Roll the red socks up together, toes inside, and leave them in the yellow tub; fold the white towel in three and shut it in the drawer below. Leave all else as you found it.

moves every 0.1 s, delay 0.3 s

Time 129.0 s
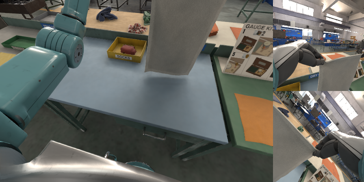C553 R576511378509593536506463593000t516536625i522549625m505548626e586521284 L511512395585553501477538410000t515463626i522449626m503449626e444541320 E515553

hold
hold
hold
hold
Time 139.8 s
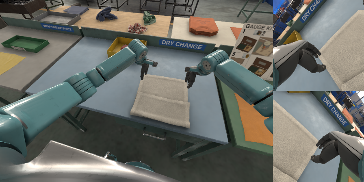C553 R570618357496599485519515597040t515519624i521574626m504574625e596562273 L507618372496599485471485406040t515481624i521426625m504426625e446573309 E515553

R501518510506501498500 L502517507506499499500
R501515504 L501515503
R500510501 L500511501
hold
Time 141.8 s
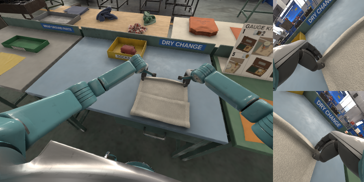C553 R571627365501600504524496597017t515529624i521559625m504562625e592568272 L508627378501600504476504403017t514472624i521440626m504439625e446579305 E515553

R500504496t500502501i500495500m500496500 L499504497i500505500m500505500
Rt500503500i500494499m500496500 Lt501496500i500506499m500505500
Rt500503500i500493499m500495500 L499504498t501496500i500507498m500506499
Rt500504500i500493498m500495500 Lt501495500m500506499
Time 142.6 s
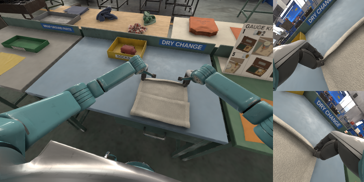C553 R571627364501600504524496597003t515535624i521552626m504553626e593568271 L507627377501600504476504403002t515466625i522448626m504449626e445580304 E515553

R498494491500500499500t501511497i499491497m501497497 L498493492500500500500
R497484487502500499500t501512497i499490497m501496498 L497484487502500500500m501504498
R495475484 L497475484503500499500t501487496i498510496m501505498
R495472482502500500500t501512496m500496498 L497472482502500499500e485499500
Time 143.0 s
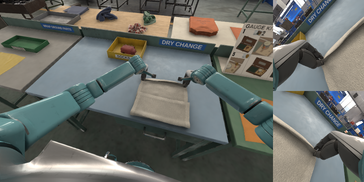C553 R571627362501600503524496597001t515535625i521552626m504551626e593568271 L507627375501600504476504403000t515465625i522449626m503450626e444580303 E515553

R495475484502500500500t501513496i499491497m500495498 L498475484502500500500
R496482488502500499500 L498482488501500500500
R497489492 L499489492
R499495496 L499495497500500500500
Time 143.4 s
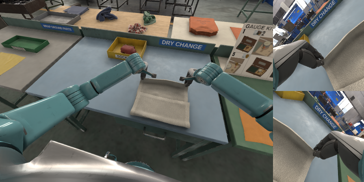C553 R569617356502600507524493597000t515536625i522551626m504551626e600567266 L506617369502600507476508403000t515465625i522449626m504451626e438582303 E515553

hold
hold
hold
hold
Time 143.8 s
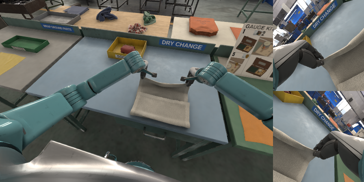C553 R568613353503600508524491597000t515536625i522551626m504550626e603566264 L505613366502600508476509403000t515465625i522449626m504451626e436582303 E515553

hold
R499500501 L501500500
hold
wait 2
R499496495502500500500 L499496495502500499500
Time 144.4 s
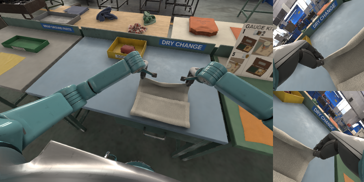C553 R568613353502600508524491597000t515536625i522551626m504550626e603566264 L506613366502600508476509403000t515465625i522449626m504451626e436582303 E515553

R497491488505500499500 L497491488505500498500
R495484477510500497500 L495484478510500497500
R492480468513500496500 L493479470513500497500
R491480463515500496500e518504474 L492480464515500497500
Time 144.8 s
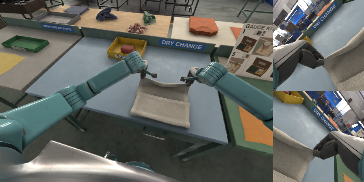C553 R568612352502600509524490597000t515536625i522551626m504550626e603566264 L506612365502600509476510403000t515465625i522449626m504451626e435582302 E515553

R490485461516500496500e515506473 L491486462516500496500
R490496459516500496500e511512471 L491496460516500496500
R489506458516500496500e506517469 L491505459516500496500e477515473
R490513460515500496500e502519469 L491513461515500496500e477514470
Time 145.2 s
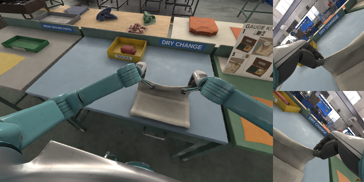C553 R565603339508595530523469592000t515536625i522551626m504550626e610568255 L503603352507595530477531408000t515464625i522449626m504451626e427587297 E515553

R491516463514500496500e499518471 L492516464514500496500e480513469
R492519468511500496500 L493520469512500497500
R494521474509500497500 L494521475510500498500
R495522479508500498500 L494522480508500498500
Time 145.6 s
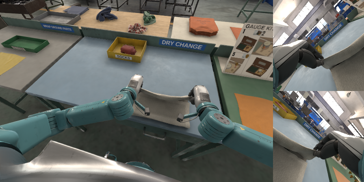C553 R561605325512587549521450584000t515536625i522551626m504551626e613574242 L500604338512587549479550416000t515464625i522449626m504451626e417593285 E515553

R496523481508500498500 L494523483507500498500
R496522482507500498500 L495523484507500499500
R497520483506500498500 L496520484506500499500
R498516487504500498500i498490496 L497515488504500499500e497501492
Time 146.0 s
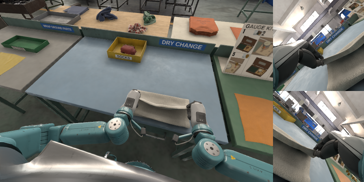C553 R559614312515577562519436575000t515536625i522551626m504551626e612581232 L497614326516577562482564425000t515464625i522449626m504451626e412597274 E515553

R498511492503500499500 L498510492503500499500
R499505496 L499505496
hold
hold
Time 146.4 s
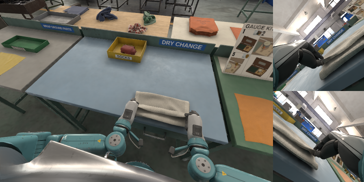C553 R558621306517572567518430570000t515537625i522552626m504551626e610585226 L496621321517572567482570430000t515464625i522449626m504450626e409598267 E515553

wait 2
Ri499490496 Lt501489497
R500500499498500500500t501505498i500497499m500502499 L499500500498500500500t501495498i499502499m500497499
R500499498497500501500t501494500i500512501m500513500 L499499498497500501500t501508500i499488501m500484501
R499498497496500501500t500486500i500518500m500518500 L499499497496500501500t500516500i500480500m500479500
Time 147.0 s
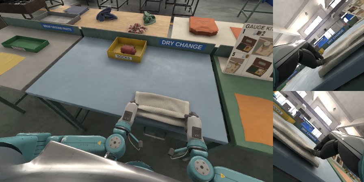C553 R557622305517571568517429569000t515537625i521552626m504551626e609586226 L495622320517571568483571431000t515464625i522449626m504450626e409599267 E515553

R499498496495500501500t500484500i499519500m500514499e504496503 L499498496495500501500t501518500i499478499m500485499
R499499496495500501500t500490500i500511498m500510499 L499499496495500501500t500511500i499486499m500489499
R499499497495500502500i500504499 L499499496495500502500
R499499496495500502500 L499499496495500502500i500499500m500496500
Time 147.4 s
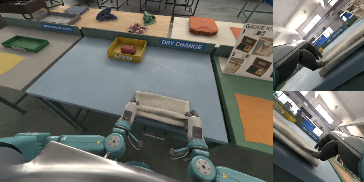C553 R557622304517574565518433572021t515529624i521565627m504565626e610585226 L495622319517574565482567428024t515474625i522435626m504434626e409598267 E515553

R499498496495500501500 L499498496495500501500
R499498497496500501500 L499498496496500501500
R499499498497500501500 L499499497497500501500
R500500498497500501500 L499500499498500501500
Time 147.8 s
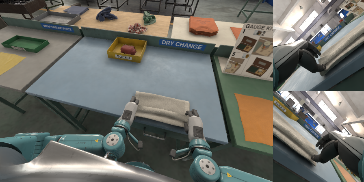C553 R557621303515579560519438576035t515522624i521572625m504572625e611584226 L495621317515579560481562424040t515481624i521425626m504426625e409598267 E515553

hold
L500499500499500500500
hold
hold
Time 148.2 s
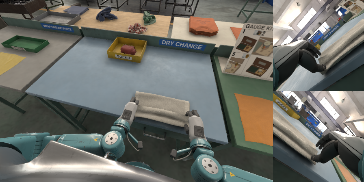C553 R556621301514582555520443580035t515522624i521572625m504572625e612583226 L494621316514582556480558421040t515481624i521426626m504426625e409598267 E515553

hold
B493502500
B480506500
B466510500
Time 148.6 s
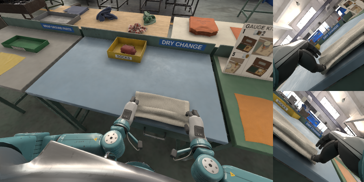C553 R557621301514582555520443580035t515522624i521572625m504572625e612583226 L494621316514582555480557420040t515481624i521426626m504426625e409598267 E515553

L498499497 B454513501
B447515501
B444516501
B445516501
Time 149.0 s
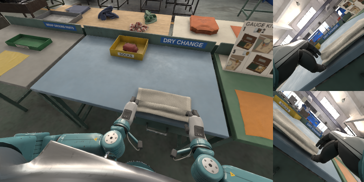C553 R556621301514582555520443580035t515522624i521572625m504572625e613583228 L494621316514582555480557420040t515481624i521426626m504426625e410598269 E515553

B450515501
B459512500
B471508500
R501501502500500500500 B484504500
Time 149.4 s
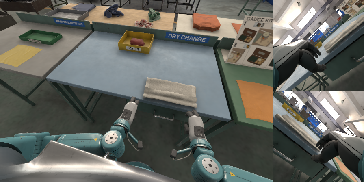C553 R557621301514582555520443580035t515522624i521572625m504572625e613583229 L494621316514582555480557421040t515481624i521426626m504426625e410598270 E515553

hold
hold
hold
hold
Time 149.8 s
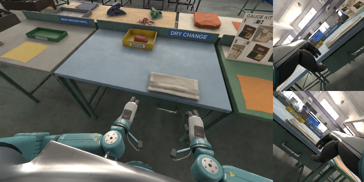C553 R557621301514582556520443579035t515522624i521572625m504572625e612583227 L494621316514582556480557421040t515481624i521426626m504426625e409598267 E515553

hold
hold
R500500500
hold
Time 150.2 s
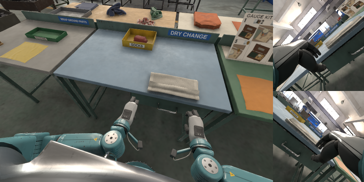C553 R556621301514582556520443579035t515522624i521572625m504572625e612583226 L494621316514582555480557420040t515481624i521426626m504426625e409598267 E515553

hold
R499506505 L501499505497500501500
R497513511501499501500 L503497511494500502500
R495522518502498502500 L505494520490500503500
R493530524503497503500 L507492526486500504500
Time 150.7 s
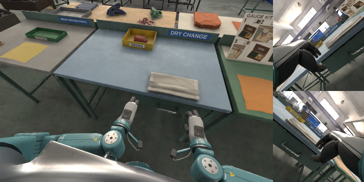C553 R556621301514582556520443579035t515522624i521572625m504572625e612583226 L494621316514582555480557420040t515481624i521426626m504426625e409598267 E515553

R491536529503497504500 L508491530483500504500
R491538531503497504500e481512518 L509491532481500505500e522490534
R491538531503497504500e479512520 L509491533481500505500e524488536
R492536530502497503500e478512518 L509491533481500505500e526486534
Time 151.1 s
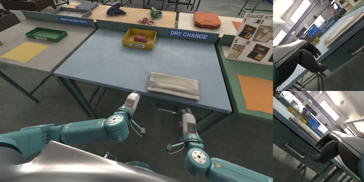C553 R554632310510580559519441578035t515522624i521572625m504572625e608586229 L496619324510591540478542412040t515481624i521426626m504426625e412597273 E515553

R494532525502498503500e478511515 L509491532481500505500
R496527521e480508514 L509491532481500505500
R498523517501499501500 L509492531482500505500
R500518515 L508492529484500504500
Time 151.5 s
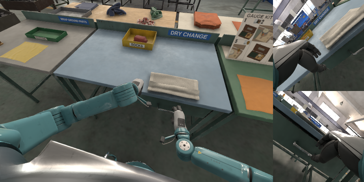C553 R549647323503579562519439577035t515522624i521572625m504572625e599592236 L499615337503599514476514404040t515481624i521426626m504426625e422593288 E515553

R501515513 L506494521488500503500
R500514512 L504496514492500502500
R500511509
R501507505 L500500502499500500500
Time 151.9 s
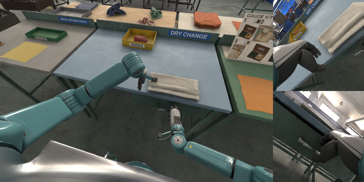C553 R549657330502578563520438576035t515522624i521572625m504572625e591595241 L503612349497599488476488404040t515481624i521426626m504426625e434585299 E515553

R500503502 L500500500
hold
hold
Rm500501501
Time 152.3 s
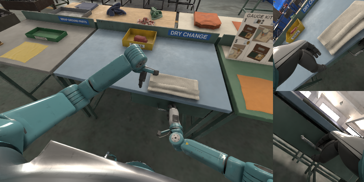C553 R549660333502578563520438576035t515522624i521572625m504571625e586596244 L503611351496598483476482405040t515481624i521426626m504426625e438582303 E515553

Rt500504500i500497500m500498501
Rt500506500i500495500m500496500
Ri500495500m500495500
Rt500505500i500495500m500494500
Rt500504500i500495500m500495500
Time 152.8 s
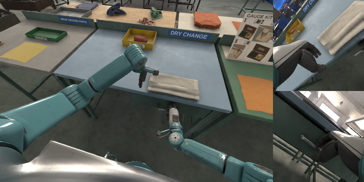C553 R549661333502578563520438576032t515524624i521570625m504570626e586596244 L503611351496598483476483405040t515481624i521426626m504426625e438582303 E515553

Rt500504500i500495500m500495500
Rt500504500i500494500m500495500
Rt500504500i500494500m500495500
Rt500504500i500494500m500494500
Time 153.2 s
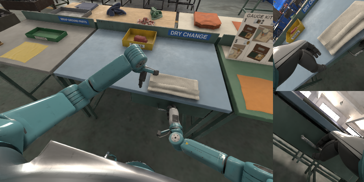C553 R549661334502578563520438576019t515530624i521564626m504563625e586596244 L503611351496598483476483405040t515481624i521426626m504426625e438582303 E515553

Rt500504500i500494500m500494500
Rt500505500i500494500m500494500
Rt500505500i500494500m500495500
Rt500505500i500499499
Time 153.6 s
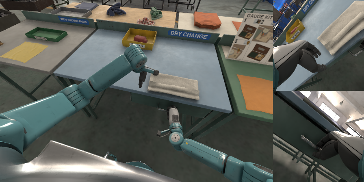C553 R549661334502578563520438576007t515534624i521557626m504557626e586596244 L503611351496598483476483405040t515481624i521426626m504426625e438582303 E515553

Rt500505500
Rt500503499i499492498m500498499
Rt501515493i498484494m500494496
Rt503527486i497475489m501490494
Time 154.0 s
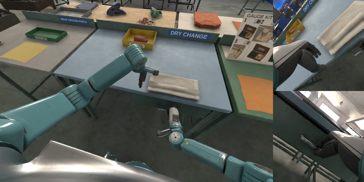C553 R549660334502578563520438576000t516540625i521555626m504551626e586596244 L503611351496598483476483405040t515481624i521426626m504426625e438582303 E515553

Rt504532481i498471485m501490494
Rt504531482i498473486
Rt504530483
hold
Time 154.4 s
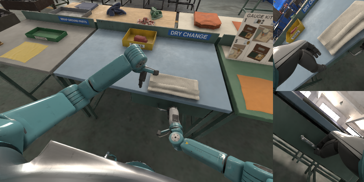C553 R549661334502578563520438576000t516543623i521553626m505547623e586596244 L503611351496598483476483405040t515481624i521426626m504426625e438582302 E515553

Rm500493496
hold
R499500498
R498500495
R497500491499499500500
R495500483498499500500
R493500476497499501500
R491500469495500501500
R490500465494500501500e512499484
